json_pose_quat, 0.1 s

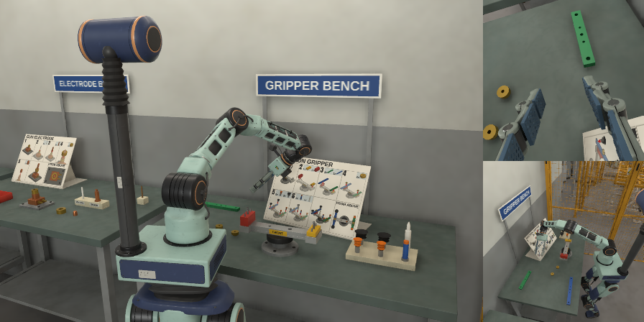R 629 -121 1006, 19 70 -69, 97 -25 1, 54. Base. Camera -1128 -410 1581, 95 19 -25, 19 -98 -3
{"arm": {"position": [0.629, -0.121, 1.006], "rotation": [0.238, -0.727, -0.564, -0.312], "gripper": 0.054}, "base": [0.000, 0.000, 0.000]}

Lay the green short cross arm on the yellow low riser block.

{"arm": {"position": [0.644, -0.095, 0.996], "rotation": [0.233, -0.730, -0.564, -0.308]}}
